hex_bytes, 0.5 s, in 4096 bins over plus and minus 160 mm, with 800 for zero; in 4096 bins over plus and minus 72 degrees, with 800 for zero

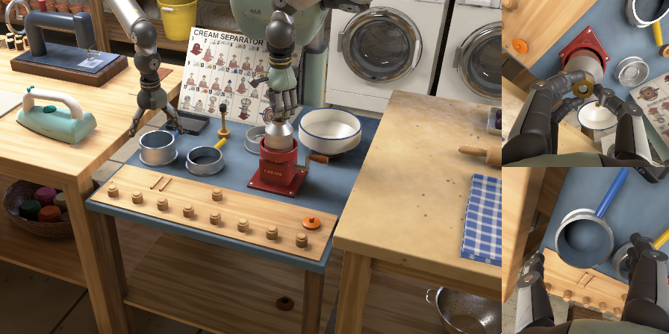R -302 914 1498, 1 100 0, 97 -1 23, 126, tips 0 -76 145, 23 74 146, 0 74 147, -23 74 146. L 73 783 1370, 0 100 0, -44 0 90, 28, tips 0 20 144, 23 -10 143, 0 -26 147, -23 -8 143. Base. Camera 1010, 0 58 82, 100 1 0

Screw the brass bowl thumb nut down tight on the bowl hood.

8017F98F28008008000008008008008008008008008008008008008007FD80E80B7FF7FE7C3E5680086B8398008008008007A982A800800800800800800
